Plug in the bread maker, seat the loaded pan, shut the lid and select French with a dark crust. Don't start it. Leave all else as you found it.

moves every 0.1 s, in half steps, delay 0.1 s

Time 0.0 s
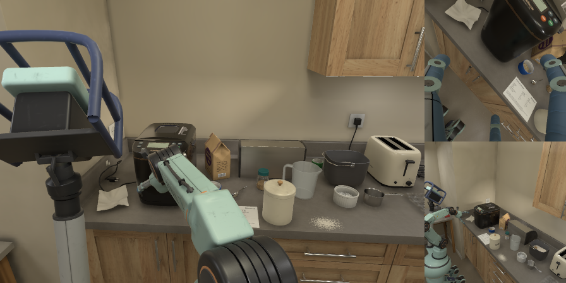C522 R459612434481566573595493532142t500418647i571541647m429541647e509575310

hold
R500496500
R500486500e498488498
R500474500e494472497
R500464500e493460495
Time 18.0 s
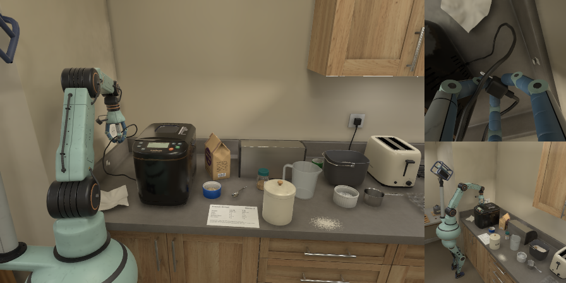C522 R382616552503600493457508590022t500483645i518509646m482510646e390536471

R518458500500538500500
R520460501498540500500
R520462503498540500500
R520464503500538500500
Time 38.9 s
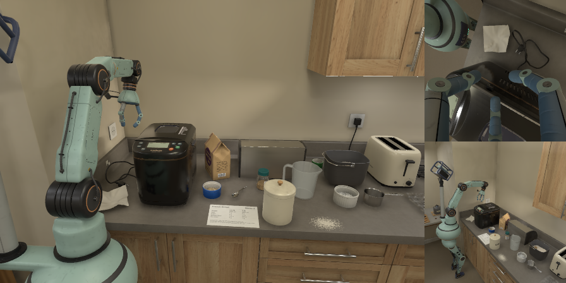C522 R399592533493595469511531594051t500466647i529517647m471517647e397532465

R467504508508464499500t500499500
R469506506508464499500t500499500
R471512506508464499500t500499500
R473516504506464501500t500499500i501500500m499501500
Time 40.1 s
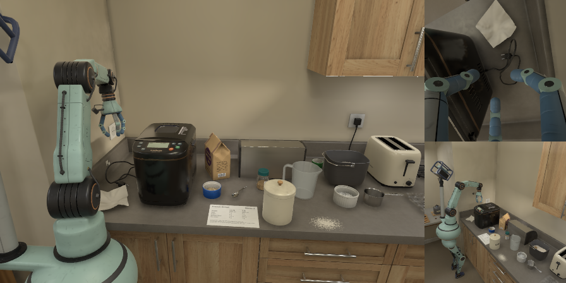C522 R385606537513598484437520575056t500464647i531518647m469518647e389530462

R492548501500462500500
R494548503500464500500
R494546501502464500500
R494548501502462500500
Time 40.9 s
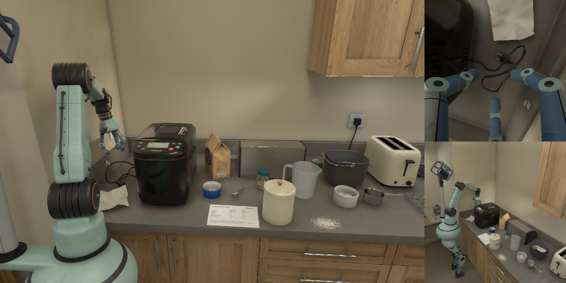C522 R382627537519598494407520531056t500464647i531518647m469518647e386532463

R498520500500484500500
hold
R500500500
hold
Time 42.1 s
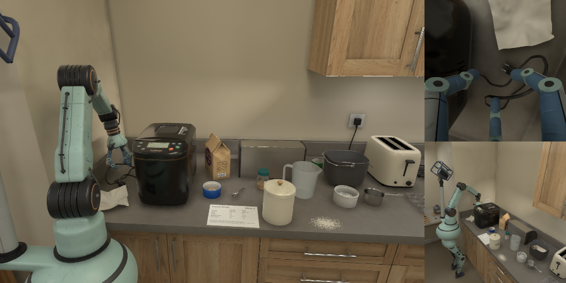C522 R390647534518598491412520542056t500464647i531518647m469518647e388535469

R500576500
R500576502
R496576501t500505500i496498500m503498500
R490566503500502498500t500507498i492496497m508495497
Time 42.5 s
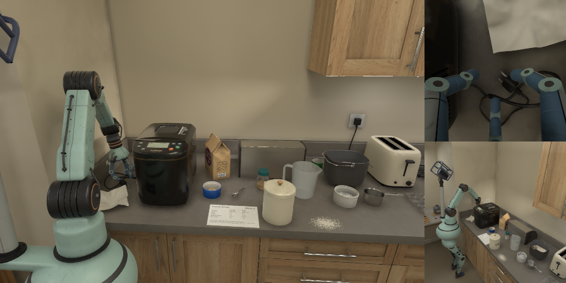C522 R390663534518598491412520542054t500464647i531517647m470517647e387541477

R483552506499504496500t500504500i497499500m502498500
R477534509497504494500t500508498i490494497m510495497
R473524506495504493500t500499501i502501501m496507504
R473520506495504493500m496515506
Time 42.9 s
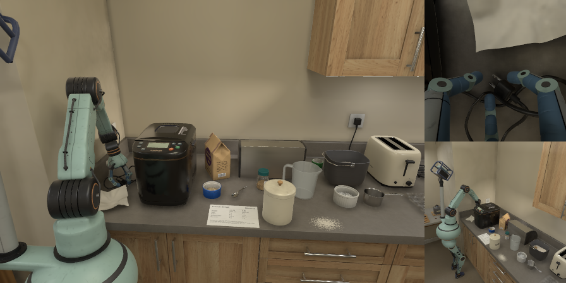C522 R386670535523597489414525545034t500472645i523513645m479501640e384546483

R473518506495504493500m490520508
R483518504m490526510
R492516501496502499500m489530510
Rm488535510
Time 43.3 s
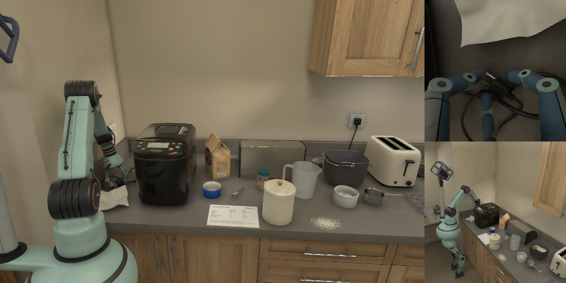C522 R383670536526596488416529547042t500468647i527516646m477497640e381548485

Rm487538510
Rm485541509
Rm483542509
Rm481544508
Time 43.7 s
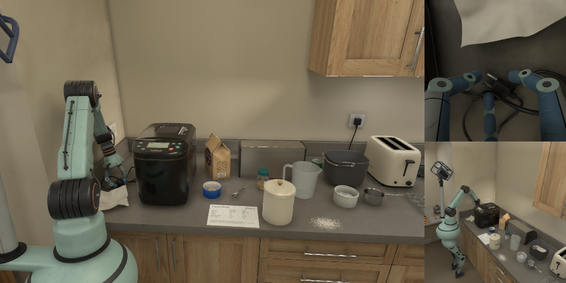C522 R383670536526596488417529547041t500468647i527516646m478501641e381548485

Rm480545507
Rm480546506
R496516501m479547505
R496508501495498503500t500499500m479549505
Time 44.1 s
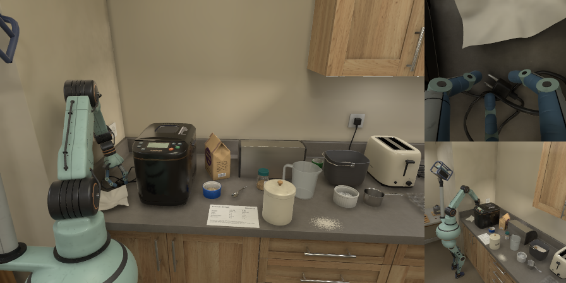C522 R383669536526596488417529547042t500468647i527516646m477504642e381548484

R495502507t500497500i503502500m476551503
R492502511m476546501
R492502511m481539497
R497496506m494515496
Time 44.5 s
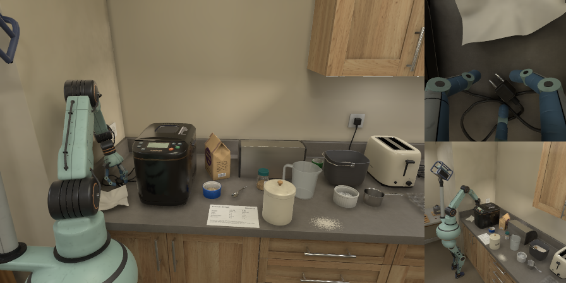C522 R382668537525596487416529546073t500466647i530517646m456548647e381548484

Rm501503498
Rm507494500
Rm510488501
R498502500m512484502
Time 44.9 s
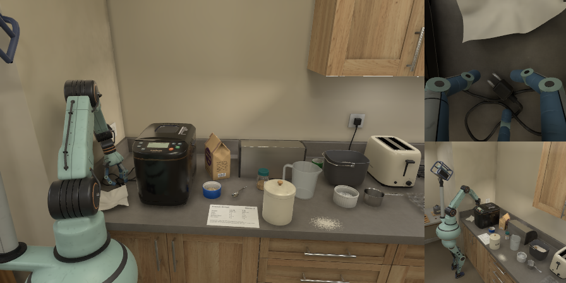C522 R382668538525596487416528546074t500465647i530518646m458550645e381548484

Rm512481501
Rm512481500
Rm510482499
Rm507484499
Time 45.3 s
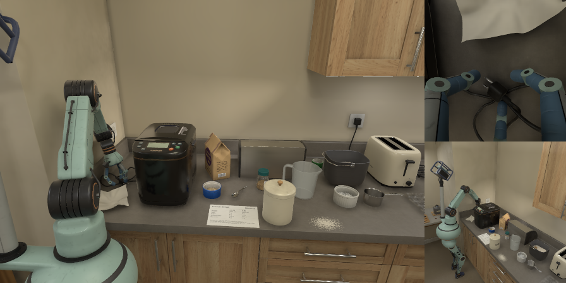C522 R381668538525596487416528546057t500465647i530518646m472529646e381548484

Rm503484499
Rm501488500
Rm499491500
Rm498494500
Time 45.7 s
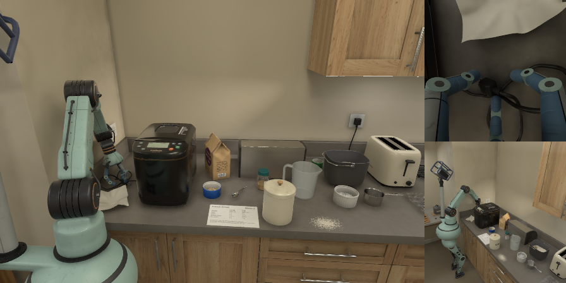C522 R382668538525596486416528546050t500465647i530518646m474514645e381548484

Rm497496500
Rm497499501
Rm497500501
Rm497501501
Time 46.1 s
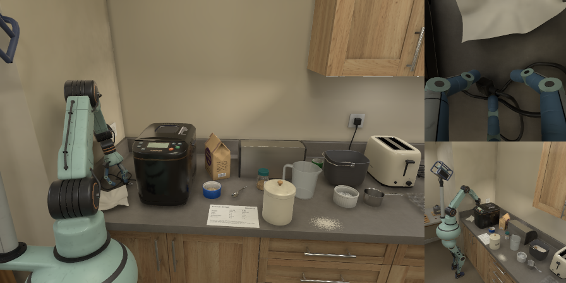C522 R382668538525596486416529546051t500465647i530518646m472512646e381548485

Rm497502501
Rm497503501
Rm497504501
Rm497504501
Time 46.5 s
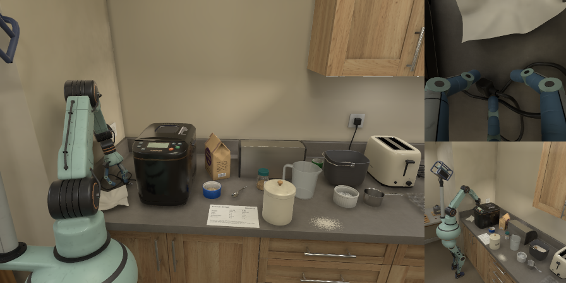C522 R382668538525596486416529546052t500465647i530518646m470514647e381548485

Rm498505501
hold
Rm499504500
Rm499504500
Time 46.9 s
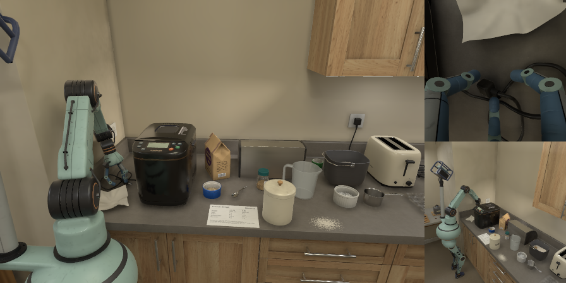C522 R382668538525596486416529546053t500465647i530518646m469516647e381548485

R500500500498498500500m499504500
R504500503494488501500
R505500505488478502500
R507498505486476502500m500503500
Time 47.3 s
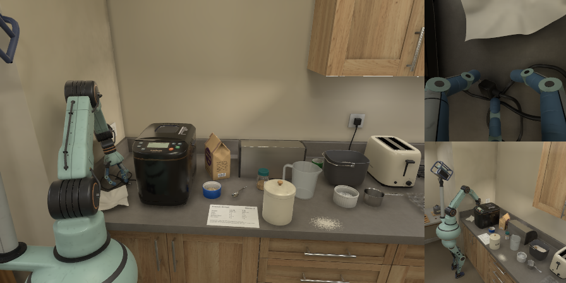C522 R382668538525595484412530538054t500465647i530518646m469518647e381549486

R507498505486474502500
R505498505486474502500
R505500505486474502500m501502500
R505500507486474502500m501501500
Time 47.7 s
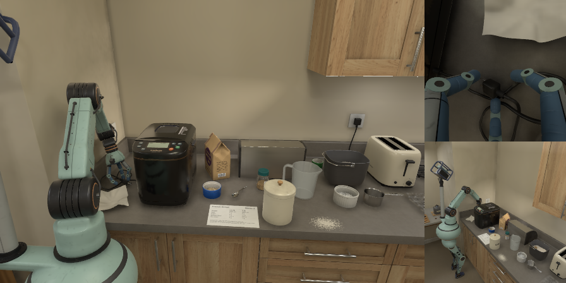C522 R384667539527594480407531520054t500465647i530518646m469519647e381551487

R505498507486474500500t500501500m501500500
R505500507486474500500t500507498i492495498m508495498
R505500507488474502500t500516495i481489493m518489493
R505500507486476502500t500523491i472484487m528483487
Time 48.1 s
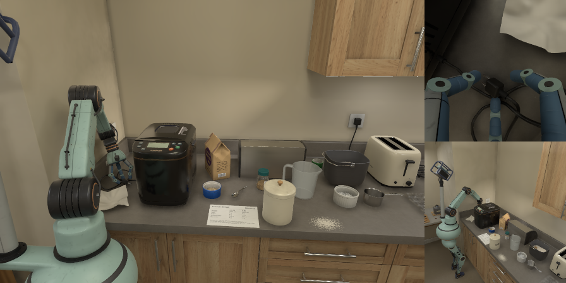C522 R385667540531592475405530495040t500472645i524514645m476514645e381554490

R505500507486476502500t500520492i476486488m524486488
R503502506488476502500t500489505i513508506m488507506
R503500506490480501500t500481508i517514508m483514508
R501500504494488501500t500481507i520516508m481516508
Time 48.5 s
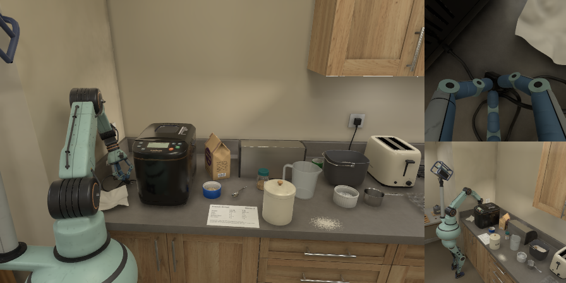C522 R386667542534590472407527476032t500476645i521511645m479510645e380557492

Ri509506502m485512503
Ri500500499m490509501
hold
Ri497498499m497503500
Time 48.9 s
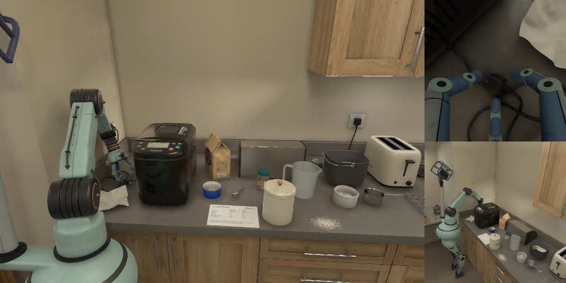C522 R386667542534590472407527474054t500468647i529517647m466521648e380557492

Rm499501500
Rt500501500m498501500
R500502500498496500500t500512500i490494500m510493499
R500506500494490501500i490494500m511492499
R500508500492484503500t500512500i489494500m512492499
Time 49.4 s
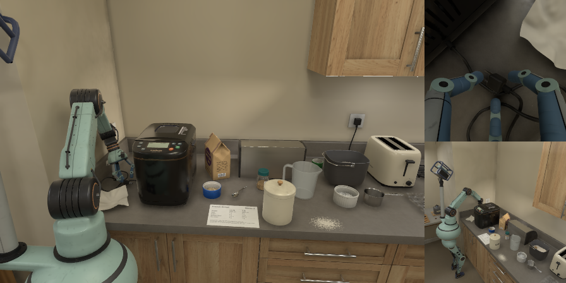C522 R386667542534589471408526471038t500477647i522513647m472515647e380558493

R500510500492482503500i490494500m512494500
R500510500492482503500t500505500i499500500m512494500
R502512500492482503500t500501499i496499498m507498499
R502512500492484503500t500507497i487495494m509497495
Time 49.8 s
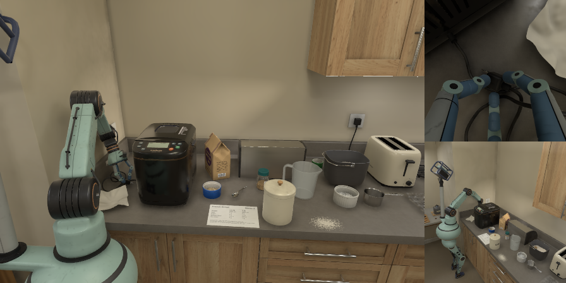C522 R386669542536588470412521457025t500483647i521510648m481509648e379560494

R502510500494488501500t500507498i486494495m507498496
Rt500507498
R500508500498498502500
hold
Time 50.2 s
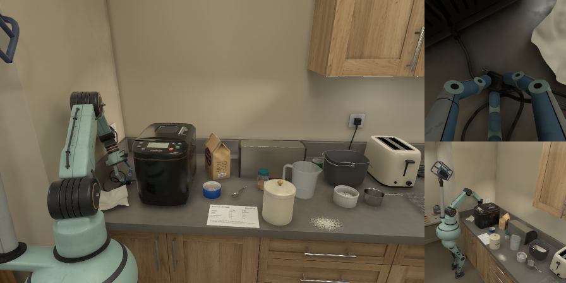C522 R386669542537588470415519452024t500484646i520511648m481509646e379560494

hold
R502510500500500500500
hold
hold
R500502502i488493495
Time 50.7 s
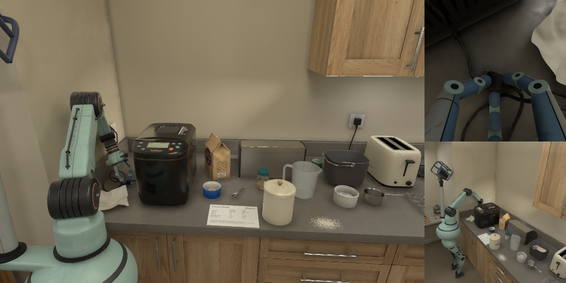C522 R387669542537588470415520452024t500484646i520511648m481509646e379560494

R498496502t500501499i493496497m503500499
R498494502t500491500i501501498m496504500
R500498500t500485501i506504499m493506501
R502500498504496501500t500486501i507505499m493507501
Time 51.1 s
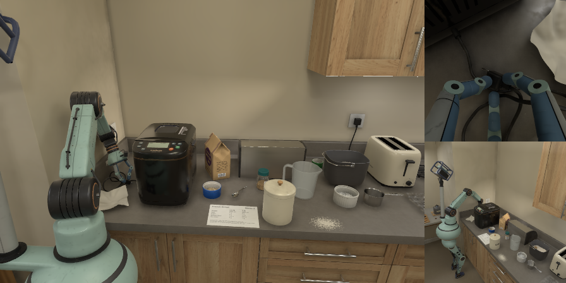C522 R386668542537588470415519452027t500481646i520511647m480510646e379560494

R505502497508490501500i507504500m493506501
R505502497512486502500i504502500m494505501
R505504495514486500500i501500500m494504501
R505504495514484500500
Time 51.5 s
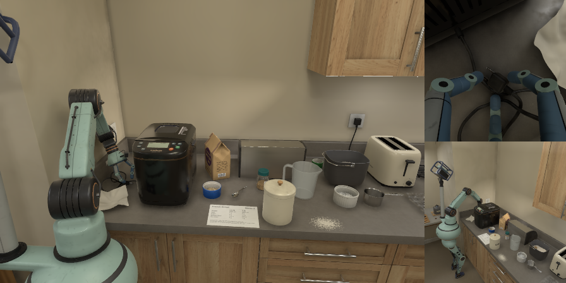C522 R387669542538589477418521447044t500470647i526516647m475515646e379556492

R505504497514484500500
R505504497512486500500
R505504497510488501500
R503502496506494501500
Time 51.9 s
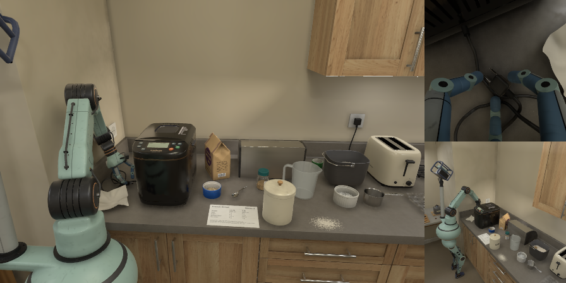C522 R388669541540591490424527441046t500470647i526515647m472516647e379551487

hold
R500502500m500501500
Rm501501500
Rt500502500i498499500m504499500
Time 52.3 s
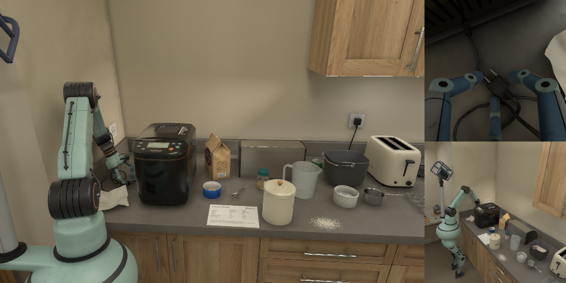C522 R388669541540592494425529440046t500470647i526515647m472516646e379550486

R500504498502504500500m504498500
R498504498504508499500t500504500i496498500
R498504498504512499500m504498500
R498506498504512499500t500505500i496497500m504498500
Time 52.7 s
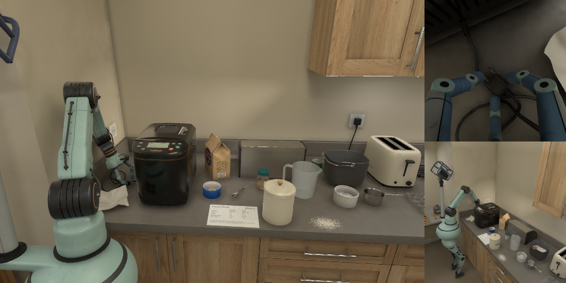C522 R388670541540592494423530444040t500473647i524514647m475514646e379550486

R499506496506510499500t500503500i497498500
R499506496506510501500t500504500i499500500m504498501
R498506498504510501500t500503500
R498504498502508498500m504499500
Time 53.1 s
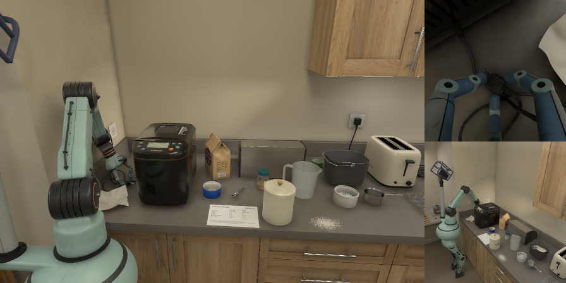C522 R387670540539592495419532451034t500477647i524512647m477513647e379550486

R500504498i496500499m502500499
R502504500t500506497i488495496m510496496
R502504500500500500500t500514494i479490490m519491491
Rt500521489i470485483m528485484
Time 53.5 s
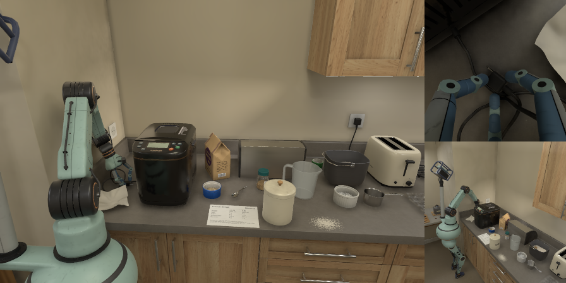C522 R387671540539592495418533454030t500481645i523510647m477512646e378550485

Rt500519489i470487482m530484482
Rt500519489
hold
Ri473489484
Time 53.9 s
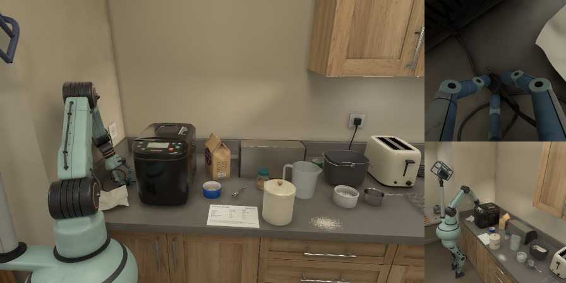C522 R387671540539592495418533454025t500483645i519507644m479512646e379550485

Ri473489485
hold
hold
hold
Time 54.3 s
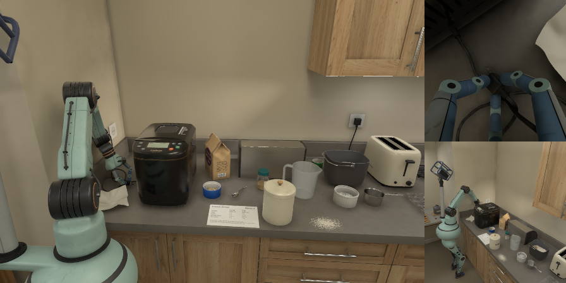C522 R387671540539592495418533454025t500482645i518506644m479513646e379550485

R504494501
R504482499
R506470499500506500500
R506460499500512500500t500515493i480493491m522485488
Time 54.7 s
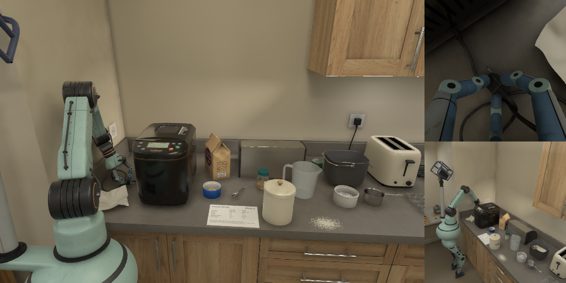C522 R387668540539592495417533454024t500482645i518506644m481513646e379548484

R506458501500514500500t500514494i482493492m519487489
R506462501500512500500
R504480501498508500500i481493491
hold
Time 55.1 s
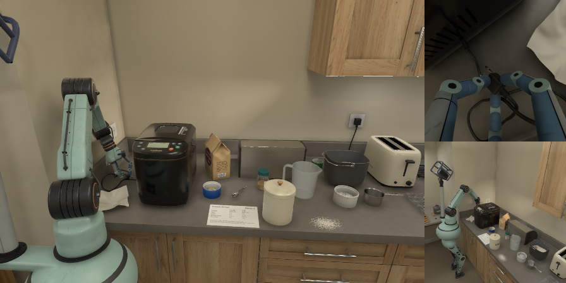C522 R389660540538592491413533462023t500483645i518507644m482511646e381545481

R500500500t500515492i479491490m521488488
Rt500518491i477490488m523487486
Rt500520489i474488485m526485483
Rt500521488i473488483m527485482
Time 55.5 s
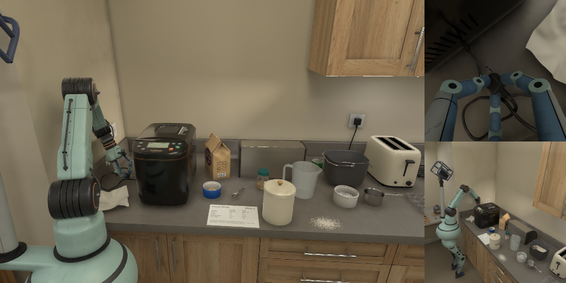C522 R389660540538592491413532462022t500483646i518507644m482510646e381545482

hold
Ri473488484
B501500500
B504500500
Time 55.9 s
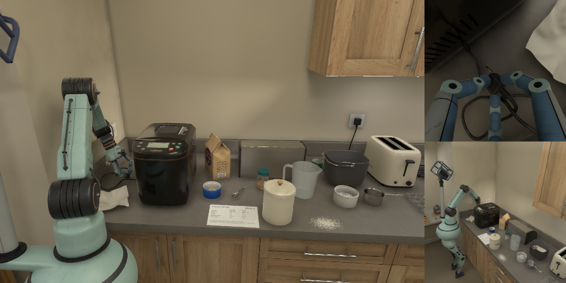C522 R389660540538592491413532462022t500483645i518507644m482510645e381545482

B506500500
R500500502 B506500500
hold
Rt500517491i478491488m522488487
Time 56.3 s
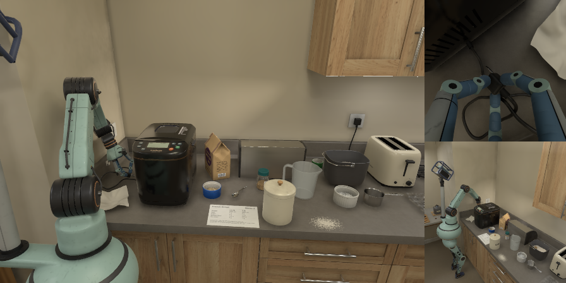C522 R389660542538592490413532462022t500483645i518507644m482510645e381545484

Rt500514493i480492491m519489490
hold
hold
hold
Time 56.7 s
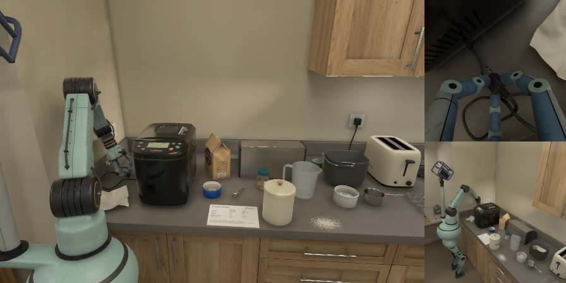C522 R389660542538592491413532462022t500483646i518507645m482510646e381545484

hold
hold
hold
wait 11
R500488500506514503500
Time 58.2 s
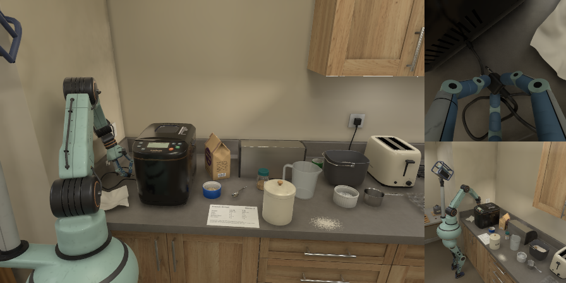C522 R389660542538592491413532462022t500483646i518507645m482510646e381545484

R500478502509528505500
R500472502511534508500
R500474502511534508500
R500472502513534508500
